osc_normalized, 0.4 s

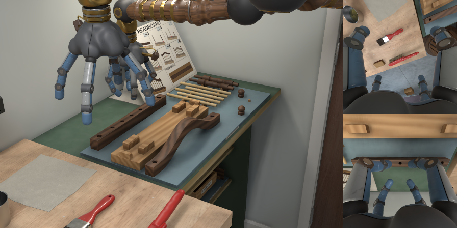R 832 -115 147, -1 0 -100, 91 41 -1, 68, tips 0 -44 179, 44 0 179, 0 44 179, -43 0 179. L 747 382 350, 0 0 -100, 0 -100 0, 195, tips 0 110 179, 110 0 179, 0 -110 179, -110 0 179. Base. Camera 399 1294 777, 18 -88 -44, -98 -20 -1

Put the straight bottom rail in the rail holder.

[0.014, -0.004, -0.043, 0.000, 0.000, 0.000, 0.30, 0.000, 0.000, 0.000, 0.000, 0.000, 0.000, 0.000, 0.000, 0.000, 0.000, 0.000, 0.000, 0.000, 0.000, 0.000, 0.000, 0.000, 0.000, -1.00, 0.000, 0.000, 0.000, 0.000, 0.000, 0.000, 0.000, 0.000, 0.000, 0.000, 0.000, 0.000, 0.000, 0.000, 0.000]
